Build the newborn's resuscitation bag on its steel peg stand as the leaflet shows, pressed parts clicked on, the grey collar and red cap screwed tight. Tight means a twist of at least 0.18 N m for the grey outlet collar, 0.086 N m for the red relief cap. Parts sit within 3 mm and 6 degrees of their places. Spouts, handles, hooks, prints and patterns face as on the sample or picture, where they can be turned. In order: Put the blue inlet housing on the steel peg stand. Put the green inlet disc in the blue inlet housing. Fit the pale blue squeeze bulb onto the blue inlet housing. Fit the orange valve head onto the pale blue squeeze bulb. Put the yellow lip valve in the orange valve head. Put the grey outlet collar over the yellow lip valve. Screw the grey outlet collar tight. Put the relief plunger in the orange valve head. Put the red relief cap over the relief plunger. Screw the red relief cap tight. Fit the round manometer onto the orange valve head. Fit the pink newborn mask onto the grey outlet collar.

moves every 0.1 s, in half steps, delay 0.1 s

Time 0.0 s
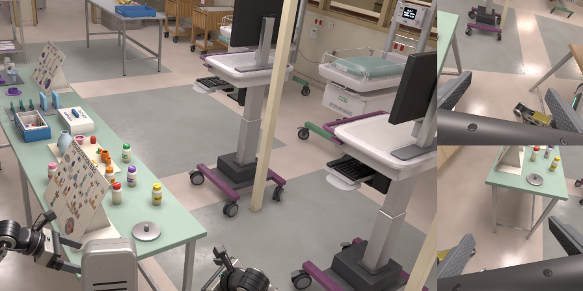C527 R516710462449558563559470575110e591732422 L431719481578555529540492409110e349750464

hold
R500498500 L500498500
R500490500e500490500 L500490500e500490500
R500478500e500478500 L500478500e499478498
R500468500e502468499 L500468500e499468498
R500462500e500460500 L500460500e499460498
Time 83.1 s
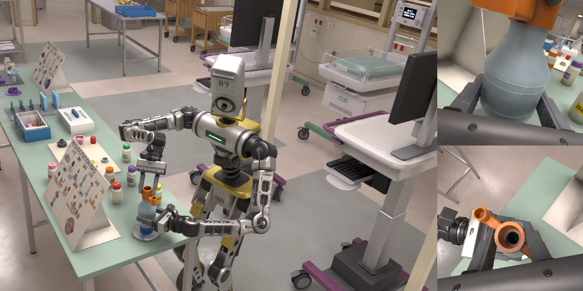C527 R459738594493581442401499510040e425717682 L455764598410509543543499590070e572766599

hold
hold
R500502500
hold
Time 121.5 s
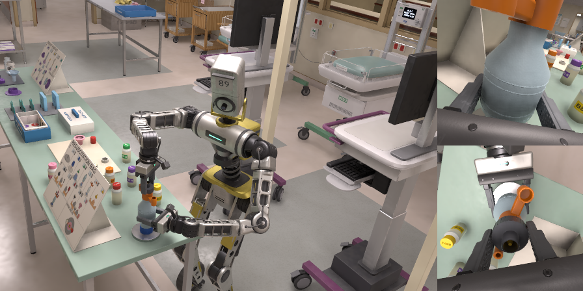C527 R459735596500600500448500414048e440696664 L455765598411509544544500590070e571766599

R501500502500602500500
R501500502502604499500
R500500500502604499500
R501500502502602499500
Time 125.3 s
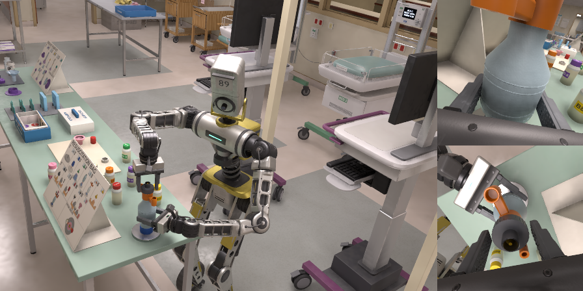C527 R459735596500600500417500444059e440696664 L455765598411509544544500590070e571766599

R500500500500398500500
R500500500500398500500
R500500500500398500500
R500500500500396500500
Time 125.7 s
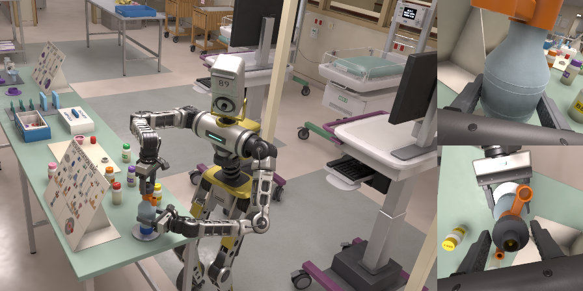C527 R459735596500600500490500400059e440696664 L455765598411509544544500590070e571766599

R500500500500396500500
R500500500500398500500
R500500500500398500500
R500500500501404502500
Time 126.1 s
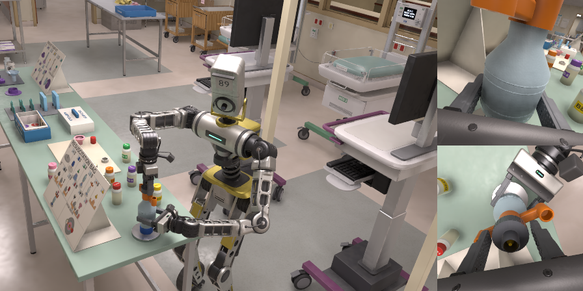C527 R459735596500600500556500417059e440697664 L455765598411509544544500590070e571766599

R500500500501440502500
R500500500500480500500
hold
hold
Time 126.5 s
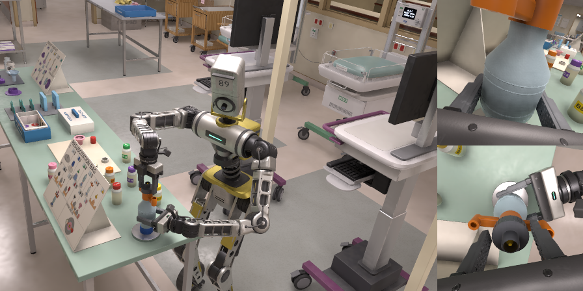C527 R459735596500600500582500443059e440697664 L455765598411509544544500590070e571766599

R500500500500500500496
hold
R500500500500500500496
hold
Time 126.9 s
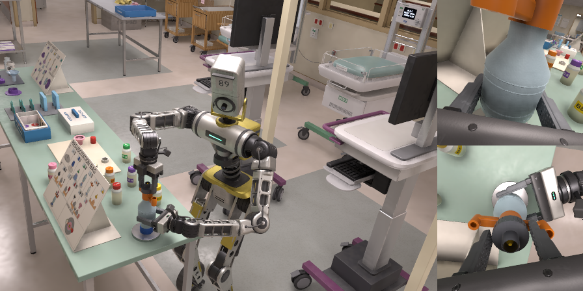C527 R459735596500600500582500443051e440697664 L455765598411509544544500590070e571766599

R500500500500500500496
hold
R500500500500500500496
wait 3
R500500500500544500500
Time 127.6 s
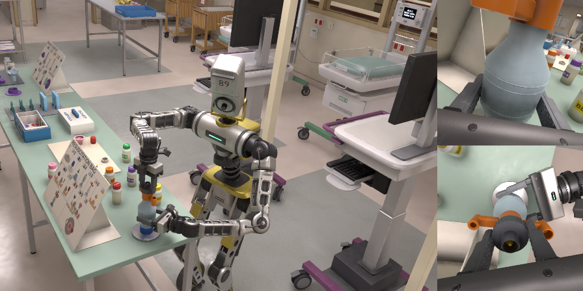C527 R459735596500600500582500443047e440697664 L455765598411509544544500590070e571766599

R500500500500588500500
R500500500500602500500
R500500500500602500500
R500500500500602500500
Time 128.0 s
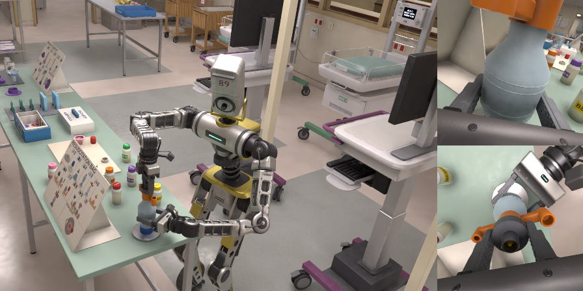C527 R459735596500600500533500406047e440696664 L455765598411509544544500590070e571766599

R500500500500604500500
R500500500500604500500
R500500500500602500500
R500500500500602500500
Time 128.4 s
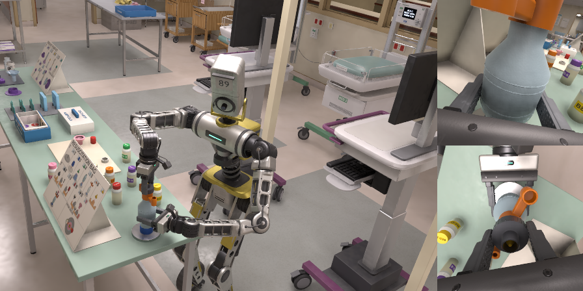C527 R459735596500600500457500410047e440696664 L455765598411509544544500590070e571766599

R501500502500604500500
R501500502500604500500
R500500500500602500500
R500500500500602500500
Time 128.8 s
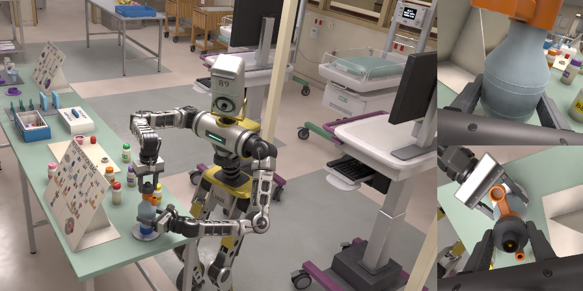C527 R459735596500600500406500467047e440695664 L455765598411509544544501590070e571766599

R500500500500602500500
R501500502500602500500
R501500502500604500500
R500500500500604500500
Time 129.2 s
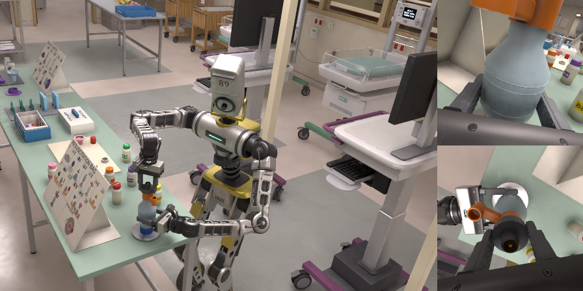C527 R459735596500600500410500543047e440694664 L455765598411509544544501590070e571766600

R500500500500602500500
R500500500500602500500
R501500502500604500500
R501500502500604500500
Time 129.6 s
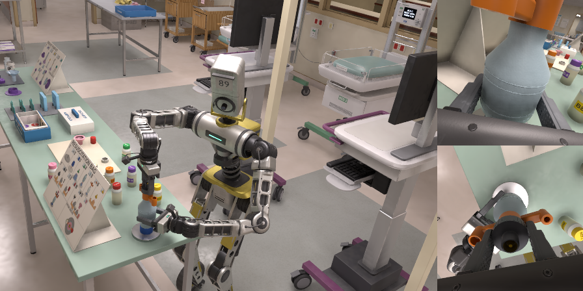C527 R459735596500600500466500594047e440694664 L455765598411508544544500590070e571766600

R500500500500596500500
R500500500500560500500
R500500500500524500500
hold
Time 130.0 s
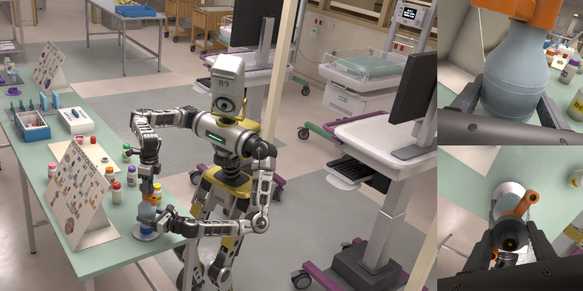C527 R459735596500600500520500598049e440693664 L455765598411509545545500589070e571766599

hold
R498500501500504500510
hold
R500500500
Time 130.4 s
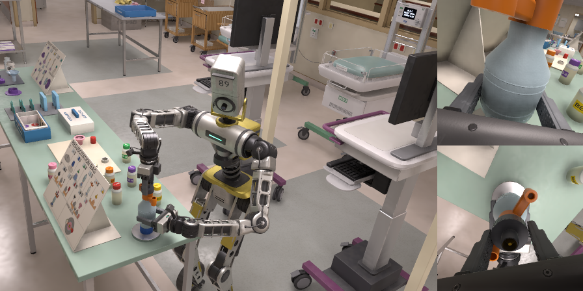C527 R459735596500600500521500598058e440693665 L455765598411509544544500590070e571766600

hold
hold
hold
R500476500
R495454504500498500500
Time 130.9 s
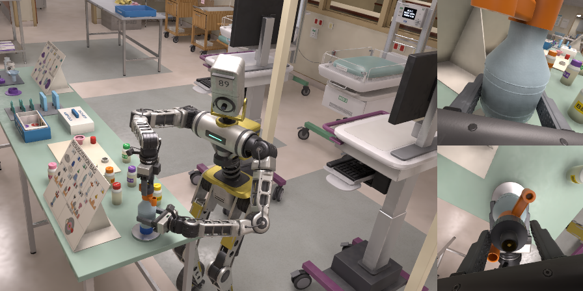C527 R459735596500600500522500598058e440692664 L455765598410509544544500590070e571766600

R475450527501494506500
R451462551502490510500e467468544
R435482569503488512500e452472564
R428500577503488512500e450472578
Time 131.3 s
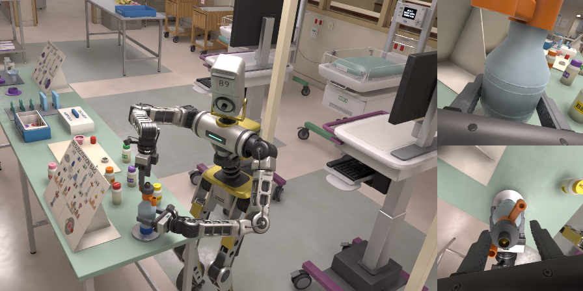C527 R452725604494600501517500599058e434686673 L455765598411509544544500590070e571766600

R427510582501488513500
R428512584501486513500
R429516585503486512500
R431520585503488512500
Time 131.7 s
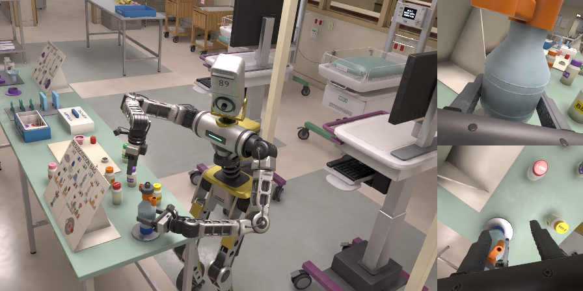C527 R436728622485599500506500600058e423685693 L455765598411509544544500590070e571766600

R433520584501488513500
R435520585500488513500
R435522585500488513500
R435522585501488513500
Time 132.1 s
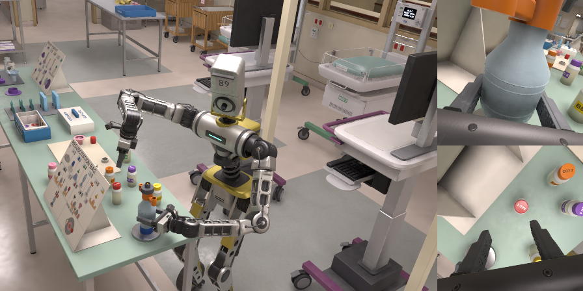C527 R421732641475597498497501600058e417690714 L455765598411509544544500590070e571766600

R435524585501488513500e498522596
R436524582500488513500
R434524581499488512500
R434530581499488512500
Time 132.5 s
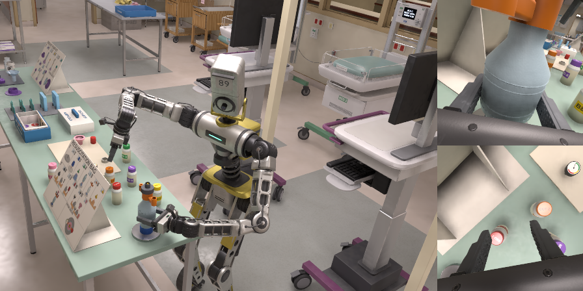C527 R406738659466594495487500599058e418696736 L455765598411509544544500590070e571766600

R432532577499488512500
R430534574500488513500
R428536573498488514500
R427538571497488512500
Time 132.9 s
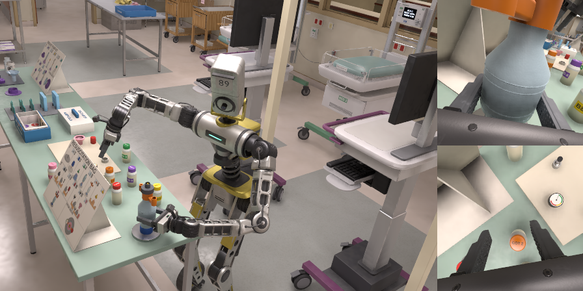C527 R390745676458590491478500597058e424705755 L455765598411509544544500590070e571766600

R425540567497488512500
R425542563497488512500
R425546561497488512500
R424546559497488512500
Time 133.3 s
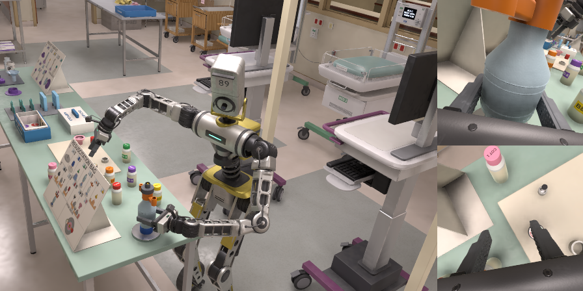C527 R374754691451586484469500595058e432709766 L455765598410509544544500590070e571766600

R424548555495488513500
R426548549494488511500
R439540539495490509500
R457528526496494506500
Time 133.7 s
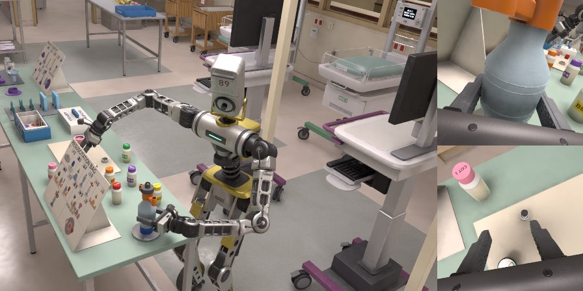C527 R357765703446581477460500592058e434710769 L455765598411509544544500590070e571766600

R479514512
R493504503499498503500
hold
hold
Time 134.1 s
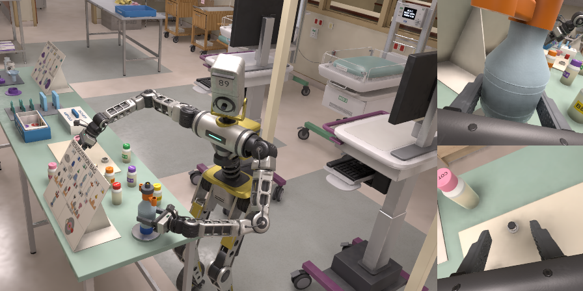C527 R353768705444579474458500591058e434710769 L455765598411509544544500590070e571766600

R495518494500500500471
R487536491
R482542490
R481542491
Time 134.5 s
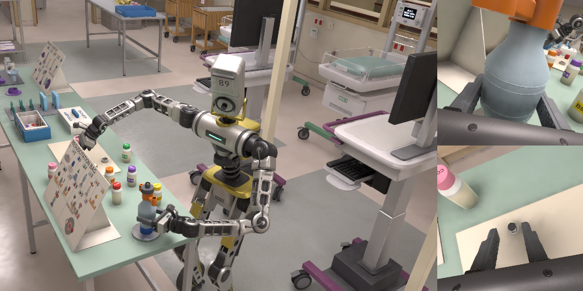C527 R350774704444579474458500591029e432710765 L455765598411509544544500590070e571766600

R485534491
R489524494
R495512498
hold
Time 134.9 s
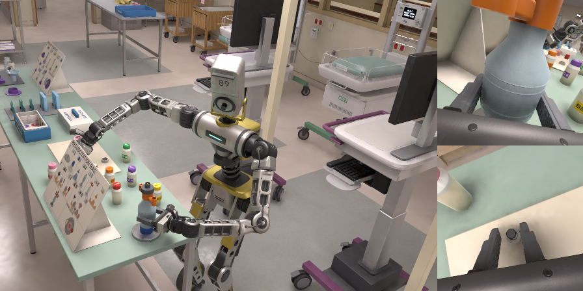C527 R348780703444579474458500591029e429710762 L455765598411509544544500590070e571766600

R500500500
hold
R500500500502500499471
hold
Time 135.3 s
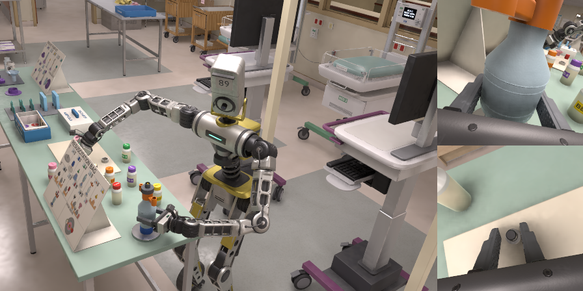C527 R348780703445579474458500591024e429710761 L455765598411509544544500590070e571766600

hold
hold
hold
hold
R500476500
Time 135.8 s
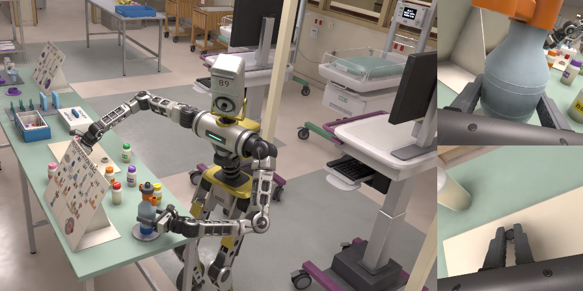C527 R348780703445579475458499591013e429710761 L455765598411509544544500590070e571766600

R501448497
R507422492498494501500
R517406484500486500500
R531404471500480500500
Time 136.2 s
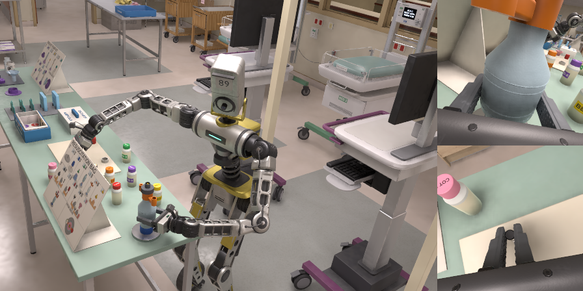C527 R351761700446579471451499587013e431709765 L455765598411509544544500590070e571766600

R544410456499478498500
R551416448500480500500
R555420446500480500500
R557422443500478500500
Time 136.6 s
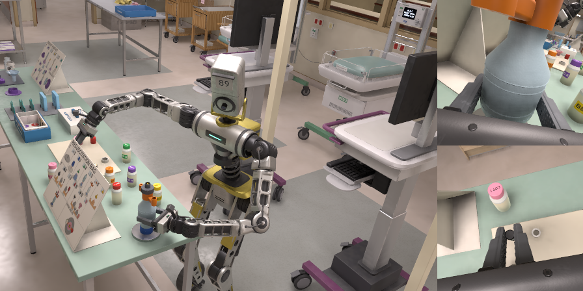C527 R361744690451579463440500580013e433708767 L455765598411509544544500590070e571766600

R562428439499478498500
R566436437499478498500
R568442433500478500500
R571448430500478500500
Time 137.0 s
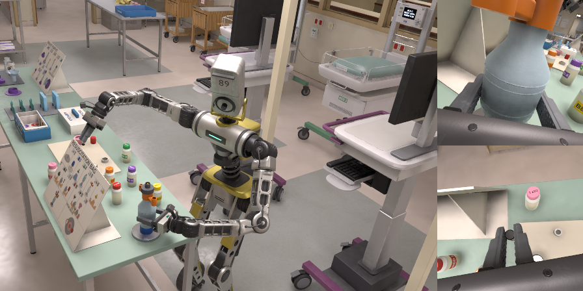C527 R375730677458579455427500568013e429707763 L455765598410509544544500590070e571766600

R573454429500478500500e479480468 Le500500500
R577458427500478500500
R580456426500478500500
R580464426501478497500
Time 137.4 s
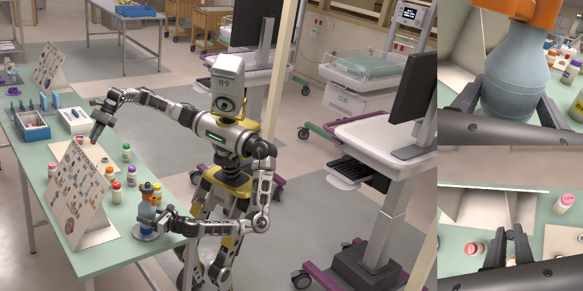C527 R392720661466579449417499555013e425702755 L455765598410509544544500590070e571766600

R578468427499478498500
R578472425500480500500
R579476424500480500500e482464442
R581478423500478500500e486462436
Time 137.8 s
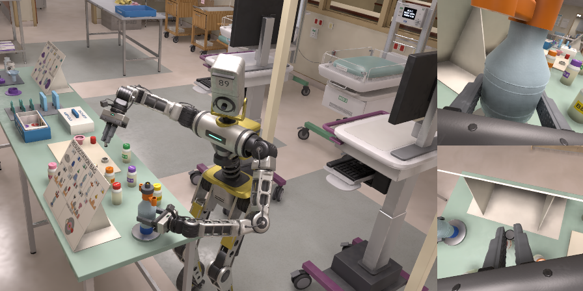C527 R410713644475580445409500541013e420695742 L455765598411509544544500590070e571766600

R582482425499478498500e489466433
R582488425499478498500e492468431
R582490425498478501500
R582496425498478501500
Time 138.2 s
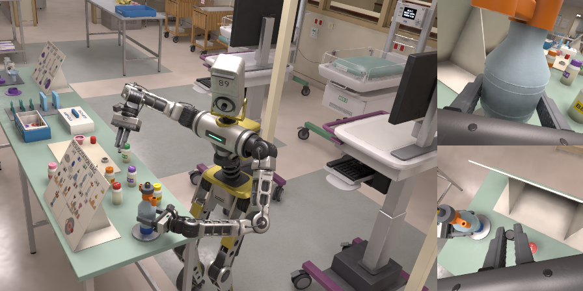C527 R431710625485580441403500523013e418687726 L455765598410509544544500590070e571766600

R583502422500478500500
R581508423500480500500
R582512425497478499500
R583516427499478498500e516490420
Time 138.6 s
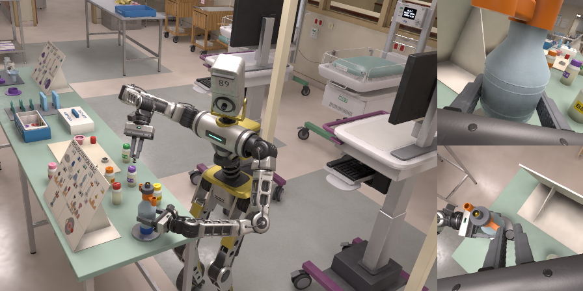C527 R449712609496579439400500507013e420684707 L455765598410509544544500590070e571766600

R579520428500480500500e522490419
R570522437500482500500e523494430
R555520448498484501500e518504443
R537514465497490499500e513506461
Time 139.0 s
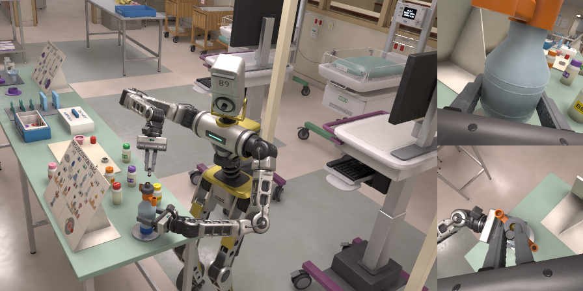C527 R463716597503580440400500495013e425683691 L455765598411509544544500590070e571766600

R524508480499494498500
R513506490500496500500
R506504493
R503502497
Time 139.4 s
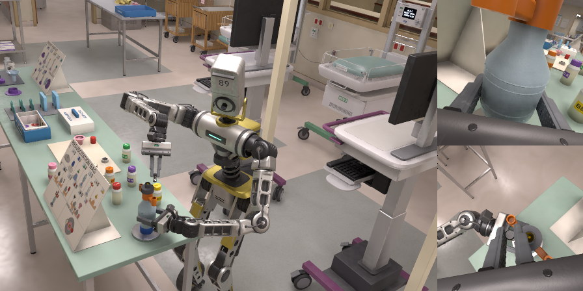C527 R466718593505579439400500492013e426683688 L455765598411509544544500590070e571766600

hold
hold
R500510487
R500522471
R503534459
